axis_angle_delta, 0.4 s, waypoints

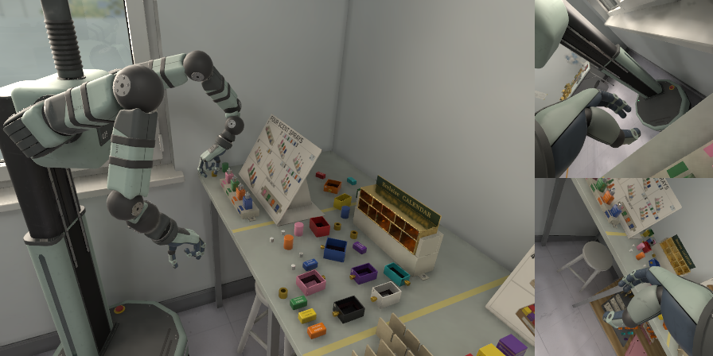R 383 -239 100, 0 -1 -100, 74 68 -1, 48, tips 13 9 105, 20 69 105, 6 70 105, -8 33 55. L 362 235 112, 0 0 -100, 87 50 0, 29, tips 12 -19 104, 20 -61 106, 5 -60 105, -9 -33 55. Base. Camera 601 -948 708, -2 89 -46, 100 3 2

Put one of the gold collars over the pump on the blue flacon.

right position: 0.0 0.0 0.0; gripper: 4.8; thumb: 0.0 0.0 0.0; index: 0.0 -0.1 0.0; middle: 0.0 0.0 0.0; ring: 0.0 0.0 0.0
left position: 0.0 0.0 0.0; gripper: 2.9; thumb: 0.0 0.0 0.0; index: 0.0 0.0 0.0; middle: 0.0 0.0 0.0; ring: 0.0 0.0 0.0
base: 1.8 -4.4 10.7
